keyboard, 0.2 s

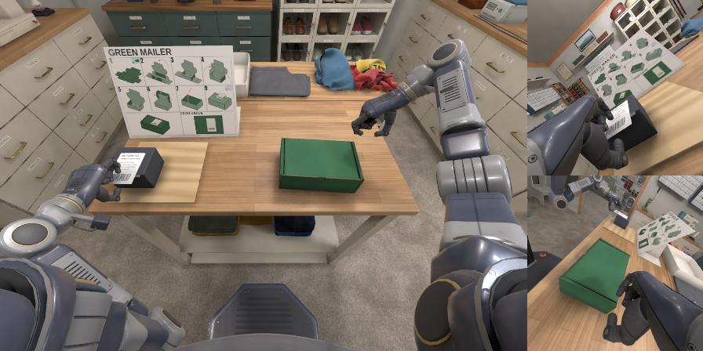R 317 422 451, -2 98 -17, -99 0 10, 19, tips 17 23 106, 17 71 107, 6 44 74, -10 40 66, -21 39 60. L -404 461 314, -1 84 54, 1 54 -84, 23, tips 17 -20 106, 17 -73 107, 6 -44 74, -10 -40 66, -21 -39 59. Base. Head 0 54. Camera 542, 0 81 58, 100 0 0

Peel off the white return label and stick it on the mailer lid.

R> x1 L> d1 f7 w8 x1
